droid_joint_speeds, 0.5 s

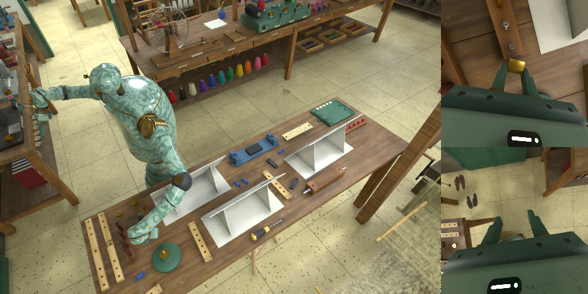R joints 76 60 -40 127 128 -142 -63, 461 -307 346, 45 -7 -89, -15 -99 0, 54. L joints 48 74 -63 83 128 -98 80, 360 466 37, -27 -28 -92, -72 69 0, 30. Torso joints 322. Base. Camera 450 1144 1279, -44 -50 -74, -70 71 -6

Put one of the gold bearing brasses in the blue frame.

[0.00, 0.00, 0.00, 0.00, 0.00, 0.00, 0.00, 0.51, 0.40, 0.01, 0.04, 0.32, 0.34, -0.50, 0.67, 0.81, 0.000, 0.000, 0.000, 0.000]
